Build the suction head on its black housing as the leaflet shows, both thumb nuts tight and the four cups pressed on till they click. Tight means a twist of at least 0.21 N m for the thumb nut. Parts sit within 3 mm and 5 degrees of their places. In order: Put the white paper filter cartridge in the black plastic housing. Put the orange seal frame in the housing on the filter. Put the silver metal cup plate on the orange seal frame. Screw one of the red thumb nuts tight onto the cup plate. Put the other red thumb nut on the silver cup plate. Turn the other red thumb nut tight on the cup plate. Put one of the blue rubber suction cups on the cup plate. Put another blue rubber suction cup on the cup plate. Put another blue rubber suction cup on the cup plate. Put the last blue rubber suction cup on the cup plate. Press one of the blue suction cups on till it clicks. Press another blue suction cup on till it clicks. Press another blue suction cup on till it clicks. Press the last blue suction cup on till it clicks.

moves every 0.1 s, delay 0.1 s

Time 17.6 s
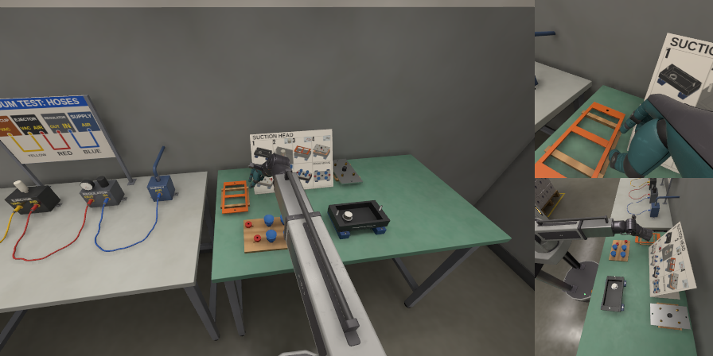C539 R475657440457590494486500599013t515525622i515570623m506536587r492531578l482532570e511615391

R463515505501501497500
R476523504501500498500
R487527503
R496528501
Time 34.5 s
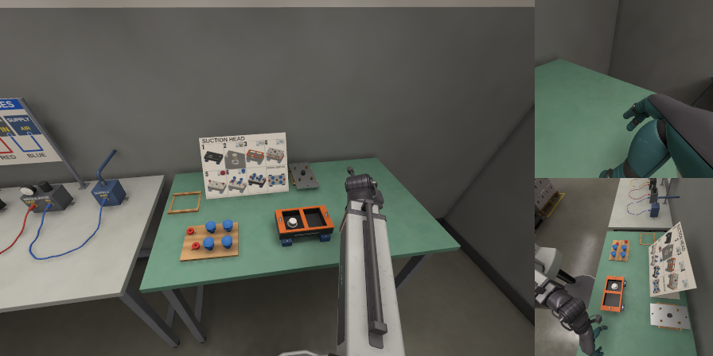C539 R597657402495592539600502510084t515496623i522600620m505589623r491531578l482532570e566615352

Rt500498500
R499500502t500503500i500499501m500497500
R496502508500497500500t500507500i500495502m500492500
R492504516499494499500t500510500i500492502m500489500
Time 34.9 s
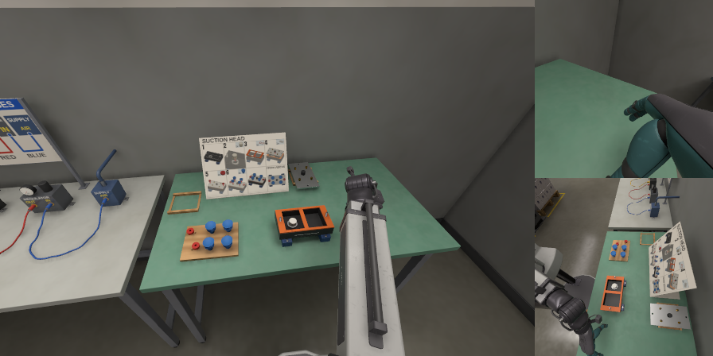C539 R597657402495592539600502509093t515491622i524604619m506604623r491531578l482532570e566615353

R486506526499490499500t500511500i500491502m500489500
R481507535499486499500t500511500i500492502m500489500
R479508540499484499500t500511500i500493502m500489500
R477509543499483499500t500510500i500492501m500489500
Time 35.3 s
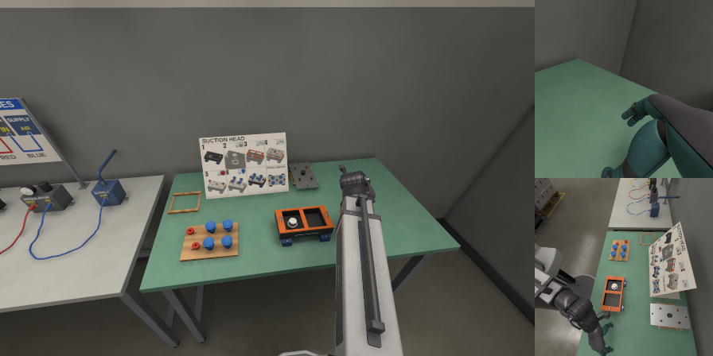C539 R591659412491593537597501523072t515504622i524593622m506589623r491531578l482532570e564616360

R476509545499482499500t500507500i500490500m500489500
R476509545499482498500t500505500i500490500m500490500
R475509545499482498500t500505500i500490500m500495500
R475510545499482499500t500506500i500494500m500497500
